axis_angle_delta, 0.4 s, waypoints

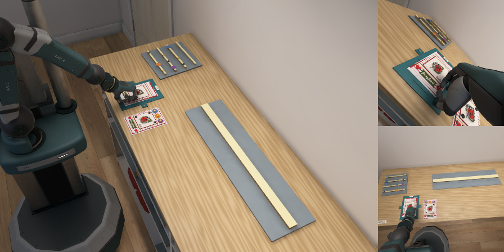R 3 415 9, 0 0 -100, -10 99 0, 1, tips 18 35 106, 18 59 108, 6 43 73. Base. Camera 1126 165 1063, -62 29 -73, 43 90 0

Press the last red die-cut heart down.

position: 0.0 -0.1 -0.8; rotation: -0.89 -0.43 0.15 0.1; gripper: 0.0; thumb: 0.0 0.3 0.0; index: 0.1 -0.8 0.0; middle: 0.0 0.0 0.0
base: 0.0 0.0 0.0
